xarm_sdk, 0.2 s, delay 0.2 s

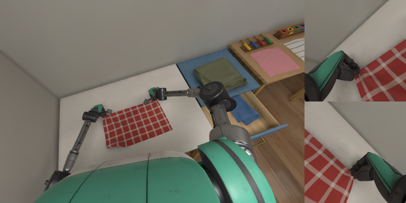R 590 -163 829, 2 1 -100, 98 18 2, 0, tips 14 41 125, 22 52 126, 3 50 126, -13 47 122, -27 49 109. L 591 201 833, 2 0 -100, -100 4 -2, 0, tips 17 -41 124, 22 -52 126, 5 -49 126, -12 -47 122, -28 -49 109. Base. Camera 45 -62 1714, 51 -8 -86, -30 -95 -9
right.set_servo_cartesian([590.3, -163.3, 829.0, 178.6, -0.1, 100.5])
right.set_gripper_position(0)
right.move_thumb(14.3, 40.9, 124.9)
right.move_index(22.1, 51.7, 126.1)
right.move_middle(3.4, 49.7, 126.0)
right.move_ring(-12.8, 46.9, 121.8)
right.move_little(-27.2, 49.2, 109.1)
left.set_servo_cartesian([590.8, 200.5, 833.0, -178.6, 0.1, -92.6])
left.set_gripper_position(0)
left.move_thumb(16.8, -41.4, 123.6)
left.move_index(21.6, -52.4, 126.3)
left.move_middle(5.4, -49.3, 126.1)
left.move_ring(-12.5, -47.0, 122.0)
left.move_little(-27.9, -49.4, 109.2)
base.move(0.0, 0.0, 0.0)

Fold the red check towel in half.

right.set_servo_cartesian([592.9, -164.7, 830.6, 178.4, 0.0, 100.5])
right.move_thumb(21.3, 84.1, 99.6)
right.move_index(18.3, 27.6, 113.6)
right.move_middle(4.7, 36.1, 118.9)
right.move_ring(-12.7, 47.4, 121.7)
right.move_little(-27.0, 49.8, 109.1)
left.set_servo_cartesian([603.6, 203.1, 835.3, -178.2, 0.3, -93.6])
left.move_thumb(20.6, -78.3, 101.6)
left.move_index(18.4, -26.4, 112.7)
left.move_middle(4.9, -36.5, 119.1)
left.move_little(-27.9, -49.3, 109.2)
base.move(0.1, 0.1, 0.0)
